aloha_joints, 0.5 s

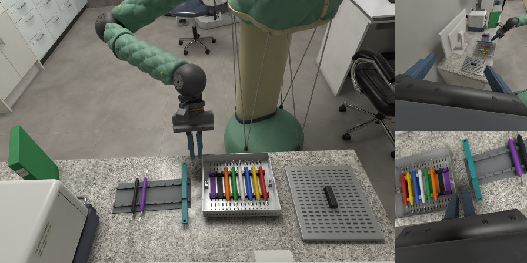R joints -36 63 25 131 41 -69 -134, 542 -575 78, 54 -15 -83, -28 -96 -1, 11. L joints 54 26 -23 102 96 -79 131, 808 67 445, 10 -92 -37, -95 2 -31, 110. Torso joints 695. Base. Camera 955 -644 643, -65 13 -75, 28 96 -8
[0.935, 0.455, -0.405, 1.778, 1.670, -1.380, 2.295, 1.00, -0.628, 1.097, 0.441, 2.291, 0.714, -1.205, -2.337, 0.10, 0.695, 0.000, 0.000, 0.000]

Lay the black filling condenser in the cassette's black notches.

[0.934, 0.455, -0.406, 1.775, 1.670, -1.381, 2.292, 1.00, -0.818, 0.979, 0.735, 2.161, 0.893, -1.098, -2.675, 0.10, 0.696, 0.000, 0.000, 0.000]
